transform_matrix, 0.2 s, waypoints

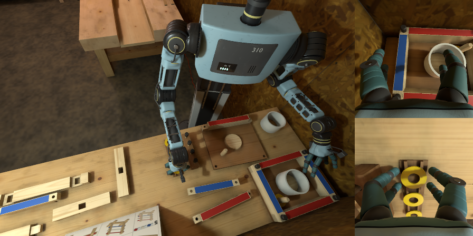R 413 -188 26, 0 0 -100, 37 -93 0, 56, tips 19 -36 131, 19 36 131, -19 36 131, -19 -36 131. L 379 481 154, 65 28 -71, 39 -92 0, 112, tips 19 66 131, 19 -66 131, -19 -66 131, -19 66 131. Base. Camera 615 -203 906, -50 -1 -86, -8 100 4
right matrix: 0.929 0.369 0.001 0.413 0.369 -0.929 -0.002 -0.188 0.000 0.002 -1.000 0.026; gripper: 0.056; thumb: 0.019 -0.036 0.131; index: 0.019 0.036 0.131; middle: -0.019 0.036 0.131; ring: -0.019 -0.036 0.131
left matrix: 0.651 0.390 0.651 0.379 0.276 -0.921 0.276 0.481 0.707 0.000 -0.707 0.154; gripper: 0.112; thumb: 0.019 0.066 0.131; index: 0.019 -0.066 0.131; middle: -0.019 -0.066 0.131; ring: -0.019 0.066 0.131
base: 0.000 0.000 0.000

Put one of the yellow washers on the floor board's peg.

right matrix: 0.929 0.369 0.002 0.412 0.369 -0.929 -0.002 -0.189 0.001 0.003 -1.000 0.021; gripper: 0.047; thumb: 0.019 -0.031 0.131; index: 0.019 0.032 0.131; middle: -0.019 0.032 0.131; ring: -0.019 -0.032 0.131
